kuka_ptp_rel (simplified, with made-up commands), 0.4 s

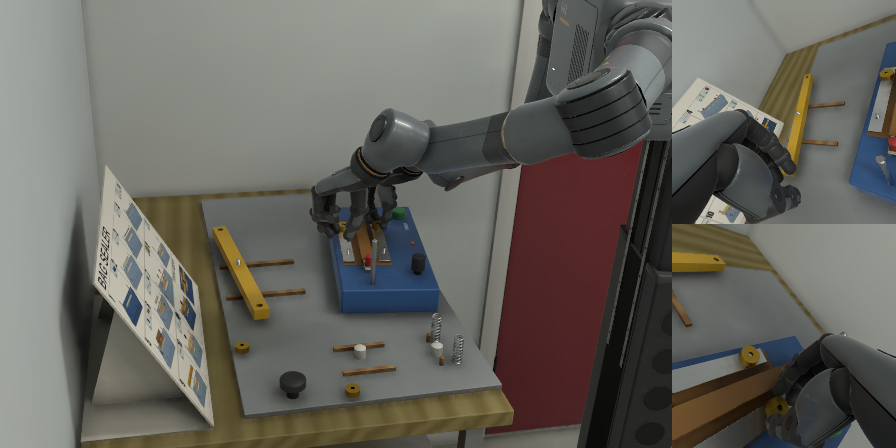R joints 0 12 -46 105 -28 -102 96, 432 -128 95, 0 0 -100, 57 -82 -1, 19, tips 17 29 123, 25 64 125, 6 64 124, -14 43 56. L joints 57 77 -84 125 42 -36 48, 521 151 207, -1 0 -100, -82 57 1, 12, tips 16 -33 124, 25 -61 125, 6 -61 124, -13 -40 67. Torso joints 850. Base. Camera 591 1430 840, -4 -90 -44, -100 3 3

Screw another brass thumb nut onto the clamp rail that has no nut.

R: PTP_REL {A1 -1.99, A2 15.64, A3 -3.25, A4 10.32, A5 8.60, A6 18.84, A7 -18.95}
R: GRIP(26.2)
R: SET_thumb({thumb_x -0.1, thumb_y -3.5, thumb_z -0.1})
R: SET_index({index_x 0.1, index_y 4.3, index_z 0.0})
R: SET_middle({middle_x 0.0, middle_y 2.5, middle_z 0.0})
R: SET_ring({ring_x -0.1, ring_y -1.0, ring_z 3.1})
L: PTP_REL {A1 -0.05, A2 -0.22, A3 -0.03, A4 -0.18, A5 -0.11, A6 -0.04, A7 0.05}
L: GRIP(12.3)
SET_torso({t1 0.9})
